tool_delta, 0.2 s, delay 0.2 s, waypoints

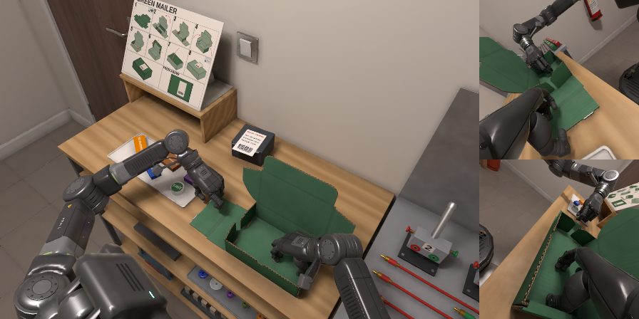R 133 849 411, 1 100 1, -74 0 68, 52, tips 15 12 124, 24 78 125, 6 80 125, -10 40 66, -21 39 60. L -91 840 604, 10 99 -9, -76 14 63, 26, tips 16 -18 106, 16 -75 107, 6 -43 74, -10 -40 66, -21 -39 60. Base. Camera 1686, 0 73 69, 100 0 0

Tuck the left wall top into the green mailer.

R501500516501501500501t501504500i500512501m500504502r500500500l501500500 L518501523500499492499t500500501i500500500m500500500r500500500l500500499 B500500501
